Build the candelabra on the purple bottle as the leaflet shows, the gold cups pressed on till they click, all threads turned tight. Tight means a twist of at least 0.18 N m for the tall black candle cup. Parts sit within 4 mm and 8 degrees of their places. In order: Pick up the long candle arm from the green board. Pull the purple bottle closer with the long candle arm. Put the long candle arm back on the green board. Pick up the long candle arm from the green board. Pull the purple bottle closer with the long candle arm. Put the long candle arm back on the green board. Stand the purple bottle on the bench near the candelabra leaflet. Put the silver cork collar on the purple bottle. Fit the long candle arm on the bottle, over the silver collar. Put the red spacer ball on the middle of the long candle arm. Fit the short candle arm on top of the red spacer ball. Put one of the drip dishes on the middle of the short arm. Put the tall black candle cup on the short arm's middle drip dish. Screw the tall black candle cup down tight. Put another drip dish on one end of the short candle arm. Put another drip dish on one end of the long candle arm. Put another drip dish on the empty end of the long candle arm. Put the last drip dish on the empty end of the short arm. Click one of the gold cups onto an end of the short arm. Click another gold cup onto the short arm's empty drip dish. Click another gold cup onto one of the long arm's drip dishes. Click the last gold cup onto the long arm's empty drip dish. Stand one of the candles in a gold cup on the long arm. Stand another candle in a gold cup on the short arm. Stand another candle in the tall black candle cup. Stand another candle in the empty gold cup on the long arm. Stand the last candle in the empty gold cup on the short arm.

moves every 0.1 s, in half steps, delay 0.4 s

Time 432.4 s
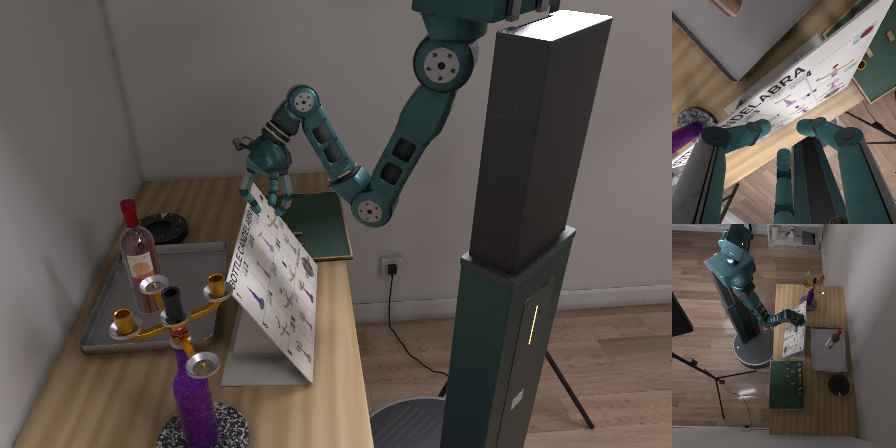C531 R464652523492600497592508539037t500474652i523513652m477513652e521648516

R533580603502504496500
R524594594
R516604585504500496500
R504608570506500495500
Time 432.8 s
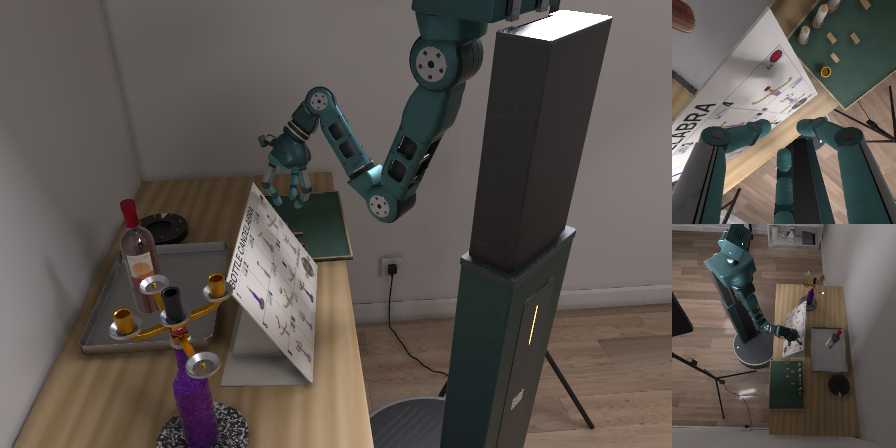C531 R473662548493600496594508532037t500474652i523513652m477513652e530650523

R495606557506498495500
R487594539506496495500
R484578526506496495500
R485556513506496495500
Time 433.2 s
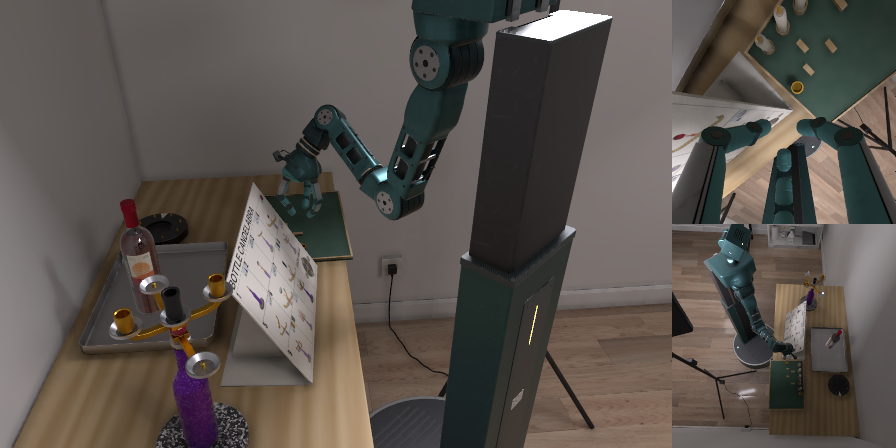C531 R478682566496600496595505531037t500474652i523513652m477513652e535650526

R489536507
R492516503
hold
hold
